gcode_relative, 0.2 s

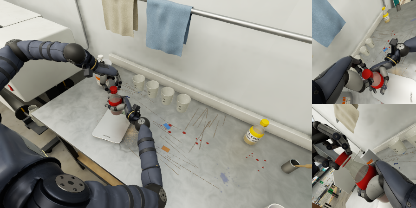R 487 72 160, -40 91 -2, 91 40 4, 26, tips 14 18 122, 21 64 123, 5 54 124, -12 61 120, -27 75 108. L 499 42 258, 0 -1 -100, -87 49 0, 22, tips 28 -28 124, 26 -72 126, 4 -58 123, -10 -43 56, -22 -42 51. Camera 107 -422 781, 59 34 -73, 53 -84 4

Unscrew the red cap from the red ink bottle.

T1 G91 G1 X0.0 Y0.0 Z0.0 A0.0 B0.0 C0.0 S10.8
T2 G91 G1 X0.0 Y0.0 Z0.0 A0.0 B0.0 C0.0 S26.3
T2 M100 (thumb) -0.4 2.3 -0.4
T2 M100 (index) 0.6 -3.0 -0.7
T2 M100 (middle) -0.6 -3.4 -0.5
